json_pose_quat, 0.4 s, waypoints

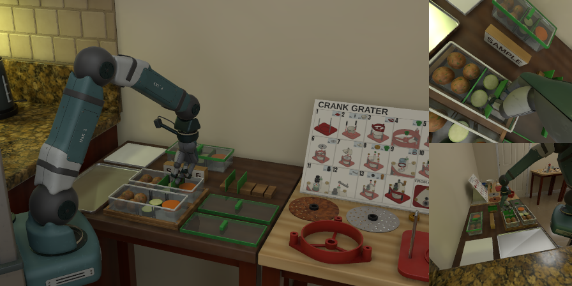R 457 161 63, -51 -31 -80, 68 42 -60, 0, tips 36 52 116, 20 44 119, 5 40 64. Base. Camera -136 -1217 797, 43 82 -38, 89 -46 -1
{"arm": {"position": [0.457, 0.161, 0.063], "rotation": [0.153, -0.464, -0.828, 0.274], "gripper": 0.000, "thumb": [0.036, 0.052, 0.116], "index": [0.020, 0.044, 0.119], "middle": [0.005, 0.040, 0.064]}, "base": [0.000, 0.000, 0.000]}

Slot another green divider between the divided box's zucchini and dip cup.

{"arm": {"rotation": [0.153, -0.463, -0.829, 0.275], "thumb": [0.037, 0.054, 0.116], "index": [0.021, 0.045, 0.120], "middle": [0.005, 0.041, 0.065]}}
